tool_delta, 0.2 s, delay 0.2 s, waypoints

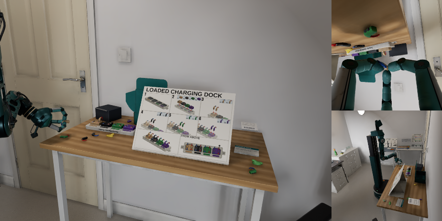R -491 371 1069, 56 39 73, -46 -58 67, 9, tips 0 -14 136, 10 6 135, -10 6 135. Base. Camera 446, 1 27 96, 100 -3 0

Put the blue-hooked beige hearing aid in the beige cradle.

R485513531509471560491t500503498i496498498m502499498 B500500500
